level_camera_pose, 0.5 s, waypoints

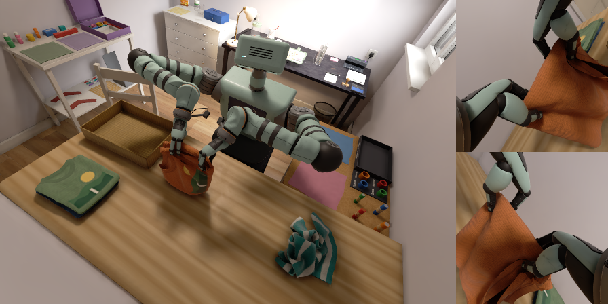R -110 597 508, -12 97 -22, -18 -24 -95, 6, tips 14 32 104, 22 49 105, 3 52 105. L -5 598 450, -12 97 -22, 72 24 65, 3, tips 13 -30 104, 19 -45 105, 6 -46 105. Base. Camera 794, 9 75 66, 99 -12 0
R472649377488597478482476405006t500500500i500500500m500500500 L499649362488597478572524565003t500500500i500500500m500500500 B500500500

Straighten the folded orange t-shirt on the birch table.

R465641364480592465484462409000t502526487i494484492m501489495 L491641349481592465569538561000t503471486i497519490m499510495
